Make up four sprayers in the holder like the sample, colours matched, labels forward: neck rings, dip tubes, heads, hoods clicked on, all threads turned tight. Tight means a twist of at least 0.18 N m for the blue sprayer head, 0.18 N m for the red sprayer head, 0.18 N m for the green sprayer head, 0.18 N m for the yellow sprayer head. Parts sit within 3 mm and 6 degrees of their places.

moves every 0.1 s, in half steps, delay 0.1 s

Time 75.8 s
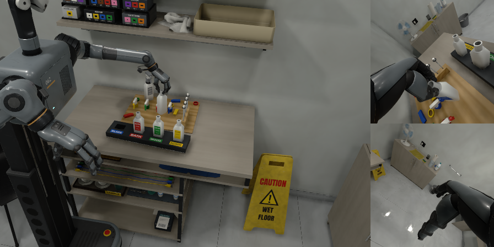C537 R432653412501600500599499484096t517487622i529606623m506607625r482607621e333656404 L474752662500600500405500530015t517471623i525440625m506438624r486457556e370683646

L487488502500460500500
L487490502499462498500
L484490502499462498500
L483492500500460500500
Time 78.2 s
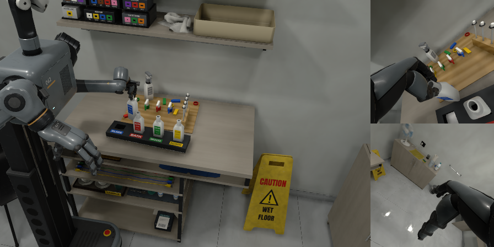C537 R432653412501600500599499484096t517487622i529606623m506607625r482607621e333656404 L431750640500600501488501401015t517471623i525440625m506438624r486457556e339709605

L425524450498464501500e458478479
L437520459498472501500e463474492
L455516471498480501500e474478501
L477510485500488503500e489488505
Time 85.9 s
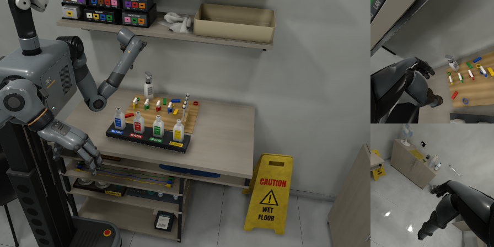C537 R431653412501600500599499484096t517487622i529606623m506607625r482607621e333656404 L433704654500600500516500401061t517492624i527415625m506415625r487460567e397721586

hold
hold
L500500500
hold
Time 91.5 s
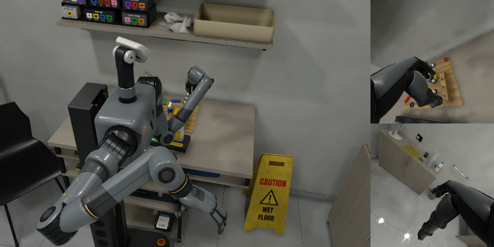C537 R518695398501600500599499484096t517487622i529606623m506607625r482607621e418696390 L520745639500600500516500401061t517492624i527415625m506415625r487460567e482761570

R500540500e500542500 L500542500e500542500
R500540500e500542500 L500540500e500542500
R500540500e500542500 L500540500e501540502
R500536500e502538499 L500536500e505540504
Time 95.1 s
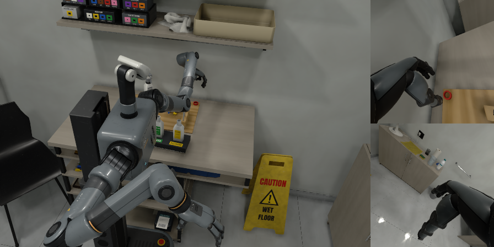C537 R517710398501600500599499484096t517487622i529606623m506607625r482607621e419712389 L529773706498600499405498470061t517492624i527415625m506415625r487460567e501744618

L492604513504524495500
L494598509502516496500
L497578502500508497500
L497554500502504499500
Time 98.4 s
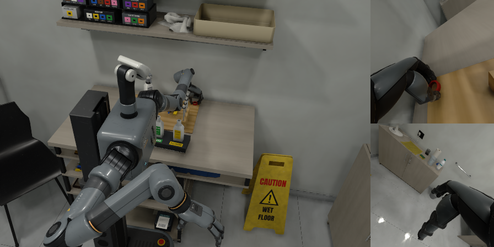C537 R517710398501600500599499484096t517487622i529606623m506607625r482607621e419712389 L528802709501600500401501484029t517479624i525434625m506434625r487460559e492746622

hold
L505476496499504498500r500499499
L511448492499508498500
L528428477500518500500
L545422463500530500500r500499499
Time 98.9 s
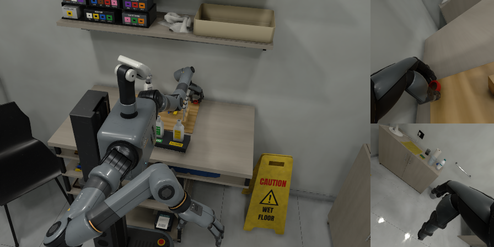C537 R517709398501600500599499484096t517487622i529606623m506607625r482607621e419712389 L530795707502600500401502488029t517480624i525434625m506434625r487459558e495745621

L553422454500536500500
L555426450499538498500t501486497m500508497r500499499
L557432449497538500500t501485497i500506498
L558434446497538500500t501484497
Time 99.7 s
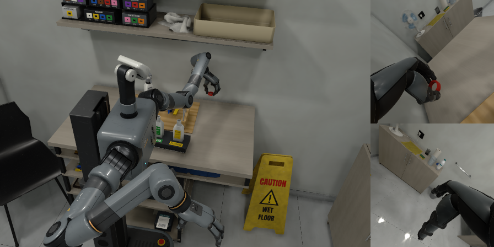C537 R517709398501600500599499484096t517487622i529606623m506607625r482607621e419712389 L552767686502600498407502538028t516479624i525435624m506434625r486457556e507737618

L554456431498532501500e477514512
L546464430498530501500e458520520
L543468422496530501500e462510520
L544468414496530501500e477502516
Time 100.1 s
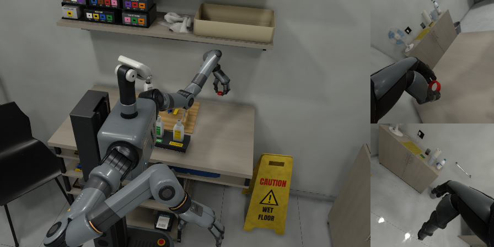C537 R518710398501600500599499484096t517487622i529606623m506607625r482607621e419712389 L564757671499600498420501560028t516479624i525435624m506434625r486457556e506738619

L544472407496530501500e484502509
L543474402497530500500e489500508
L536476400499530498500e487500509
L531478399500528497500e485496513
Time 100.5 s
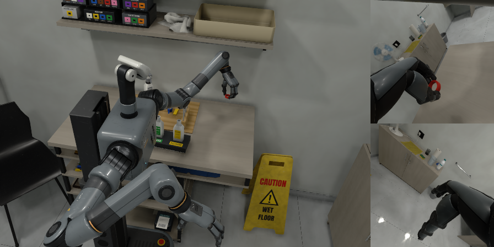C537 R518710398501600500599499484096t517487622i529606623m506607625r482607621e419712389 L575750649497600497438501578028t516479624i525435624m506434625r486457556e501738622

L527482397500526497500e482492516
L525484394500524497500e481484518
L522488393500524497500e482478520
L519492396499522496500e485472521
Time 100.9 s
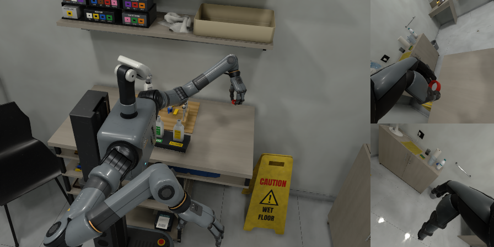C537 R517709398501600500599499484096t517487622i529606623m506607625r482607621e419712389 L580746627498600500454499589028t516479624i525435624m506434625r486457556e498735626

L515498411498518497500e488470518
L510504431499514498500e494482509
L505508459499508498500
Lt502487498i500505499m500508497
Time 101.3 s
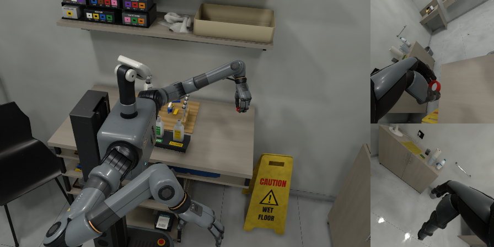C537 R517710398501600500599499484096t517487622i529606623m506607625r482607621e419712389 L583746609499600501467499594028t516479624i525435624m506434625r486457556e497731628

Lt501489498i500504499m500507497
hold
hold
hold
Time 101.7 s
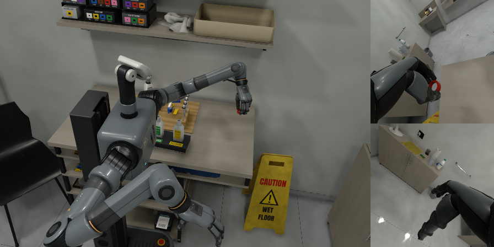C537 R517710398501600500599499484096t517487622i529606623m506607625r482607621e419712389 L583747609500600500467500594029t517479624i525434624m506434625r486457556e497731628

hold
B495500500
B486500500
B476500500
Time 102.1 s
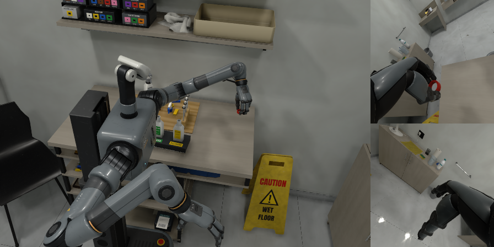C537 R517710398501600500599499484096t517487622i529606623m506607625r482607621e418712389 L582747609499600500467500594029t517480624i525434624m506434625r486457556e496731628

B468500500
B460500500
B452500500
B445500500
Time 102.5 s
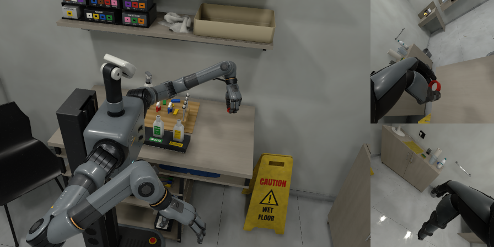C537 R499710401501600500599499484096t517487622i529606623m506607625r482607621e400712392 L565747612499600500467500594029t517480624i525434624m506434625r486457556e478731631

L497498500 B440500500
B436500500
B432500500
B430500500
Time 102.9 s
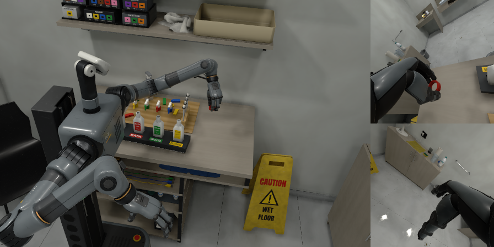C537 R476710405501600500599499484096t517487622i529606623m506607625r482607621e381712396 L541747616500600500467500594029t517480624i525434624m506434625r486457556e459731634

B430500500
B431500500
B432500500
B435500500
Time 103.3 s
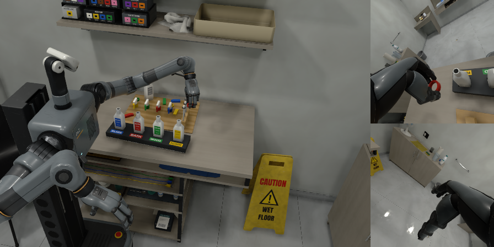C537 R446710410501600500599499484096t517487622i529606623m506607625r482607621e351712401 L511747621500600500467500594029t517480624i525434624m506434625r486457556e429731639

B439500500
B444500501
B451500501
B459500500
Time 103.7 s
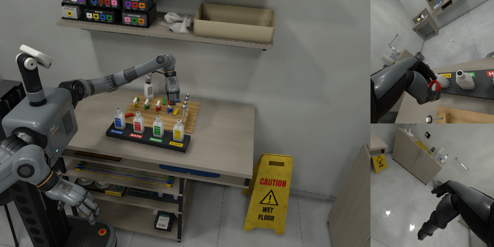C537 R420709414501600500599499484096t517487622i529606623m506607625r482607621e325712405 L486746625500600500467500594029t517480624i525434624m506434625r486457556e403731644

B467500500
B476500500
B485500500
hold
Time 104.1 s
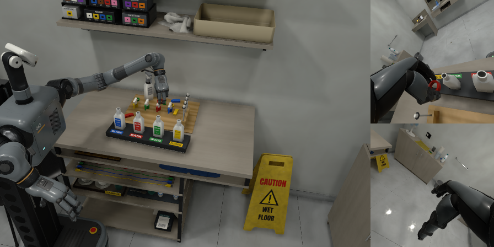C537 R407709416501600500599499484096t517487622i529606623m506607625r482607621e310712408 L473746627500600500467500594029t517480624i525434624m506434625r486457556e388731646

hold
hold
L481510491505500504500 B499500500
L452516485509500506500
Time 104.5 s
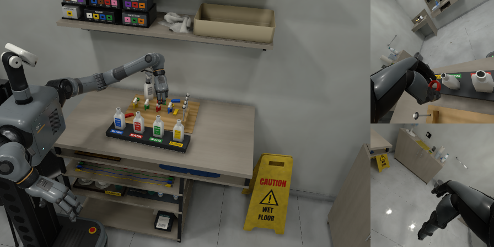C537 R408710416501600500599499484096t517487622i529606623m506607625r482607621e309712408 L472748627499600501467498594029t517480624i525434624m506434625r486457556e385732647

L429524477513500508500
L419530472515502511500t500487498i500505499
L419536469518502514500t501486498m500508498
L423534471518500514500t501484497i500506499m500508497
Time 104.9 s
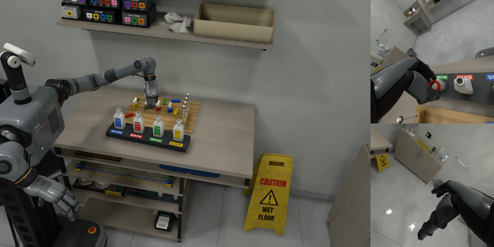C537 R407709416501600500599499484096t517487622i529606623m506607625r482607621e308712408 L457753623493599511468487594029t516480624i525434624m506434625r486457556e376734649

L436526477513500511500e452492515
L452518485507500507500m500509497e463476517
L474510491503500505500t501487497m500508497e481480511
Lt501489498i500504499m500507498
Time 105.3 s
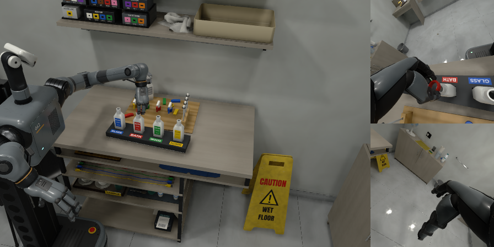C537 R407709416501600500599499484096t517487622i529606623m506607625r482607621e309712408 L444758618486597520468477592028t516479624i525434625m506434625r486457556e365732653

L502500499
hold
hold
L497504500500502500500
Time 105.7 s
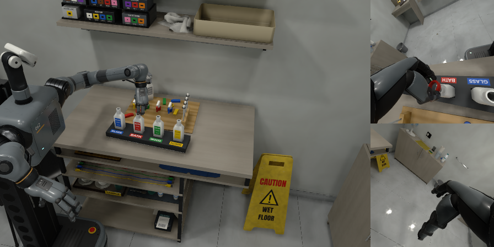C537 R407710416501600500599499484096t517487622i529606623m506607625r482607621e309712408 L444758618486597520469477592029t516479624i525434625m506434625r486457556e365732653

L497510500
L497512500
L497510502
L495506506
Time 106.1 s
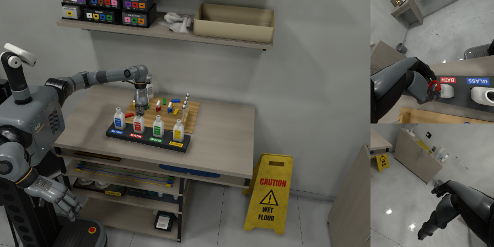C537 R407710416501600500599499484096t517487622i529606623m506607625r482607621e309712408 L443760618486597520469477592029t516479624i525434625m506434625r486457556e364733653

L496504508
L496504508499500498500
L494504509493500493500
L493504507486500490500
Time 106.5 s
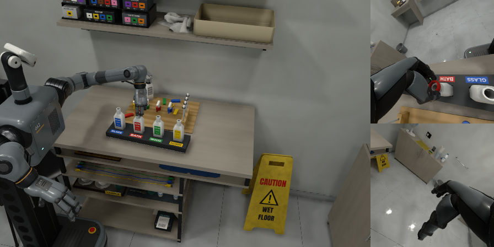C537 R407710416501600500599499484096t517487622i529606623m506607625r482607621e309712408 L442761620487597519469478593029t516479624i525434625m506434625r486457556e363734653

L495504506481500487500
L496506505478500486500
L498510504481500487500
L500510503485500489500
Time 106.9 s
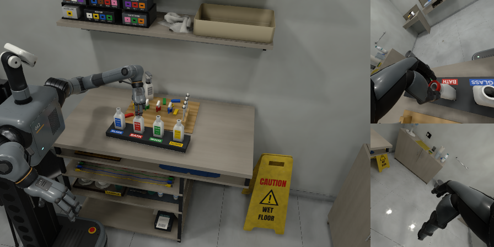C537 R407710416501600500599499484096t517487622i529606623m506607625r482607621e309712408 L442762621496600504468495595029t516479624i525434625m506434625r486457556e357740650

L500510500490500493500
L500510497
L500508497
L500508500
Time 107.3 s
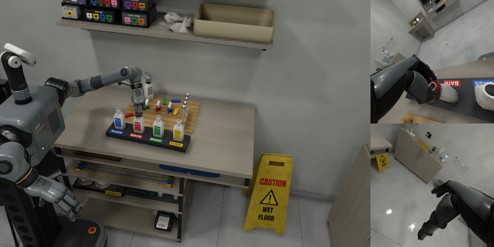C537 R407710416501600500599499484096t517487622i529606623m506607625r482607621e309712408 L442764620501600498468502595029t516479624i525434625m506434625r486457556e354744648

L500510500
L500510500
L500510500
L500510500
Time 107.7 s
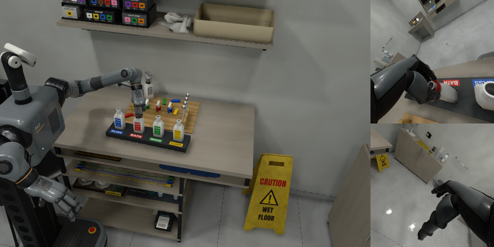C537 R407710416501600500599499484096t517487622i529606623m506607625r482607621e309712408 L442766620501600498468502595029t516479624i525434625m506434625r486457556e353745648

L500510500
L500510500
hold
hold
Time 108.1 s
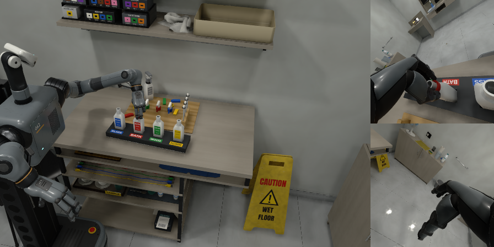C537 R407710416501600500599499484096t517487622i529606623m506607625r482607621e309712408 L442768620501600498468502595029t516479624i525434625m506434625r486457556e353745648

L500500500t501486497i500506498m500508497
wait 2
Li500505499
L500500500
hold
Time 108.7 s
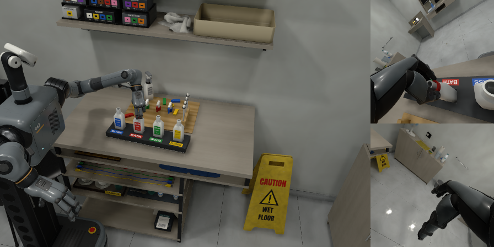C537 R407710416501600500599499484096t517487622i529606623m506607625r482607621e309712408 L442768620501600498468502595028t516479624i525435625m506434625r486457556e353745648

Lt501492499i500503499m500504498
L500502500t500499500i500501500m500501500
Lt500501500i500499500m500499500
Lt500501500i500498500m500498500
Lt500502500i500498500m500498500
Lt500502500i500497500m500497500
Lt500507500i501490500m500490500r500501503
Lt500511500i501485500m500485500r500501505
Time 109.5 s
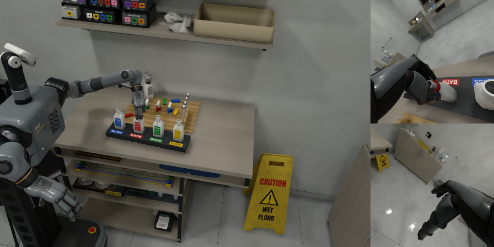C537 R407710416501600500599499484096t517487622i529606623m506607625r482607621e309712408 L442768620501600498468502595038t516484624i526429625m506429625r487458557e353745648

Li501486500m500486500r500501505
Lt500505500i501491500m500491499r500501506
Lr500501505
Lt501499500r500501504
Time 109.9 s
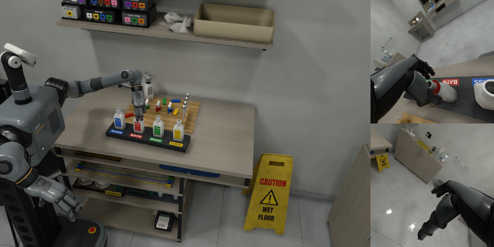C537 R407710416501600500599499484096t517487622i529606623m506607625r482607621e309712408 L442768620501600498468502595061t516493624i527415625m506415625r487459564e353745648

hold
L500498500r500500501
L500486500
L500460500
L498442514500498500500
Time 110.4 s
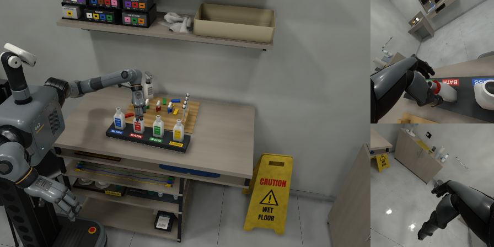C537 R407710416501600500599499484096t517487622i529606623m506607625r482607621e309712408 L442766620501600498468502595060t517491624i527415625m506414624r487460566e354744648

L489438540500492500500
L483454569499484498500
L478482592500480497500
L476508604500476497500
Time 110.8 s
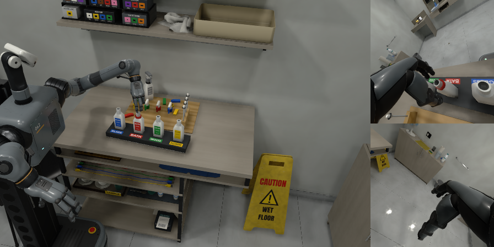C537 R407710416501600500599499484096t517487622i529606623m506607625r482607621e308712408 L440755628502600498462502592060t517491624i527415625m506414624r487460566e353742649

L479522604500476497500
L482528602500476497500
L485534599500476497500
L488542600502474496500
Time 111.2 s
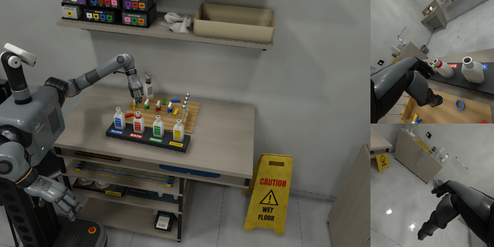C537 R407710416501600500599499484096t517487622i529606623m506607625r482607621e309712408 L435760653505600498444504583060t517491624i527415625m506414624r487460566e345744648

L489546599503474498500
L488550597503474498500
L490552593503476498500
L490554593503476498500
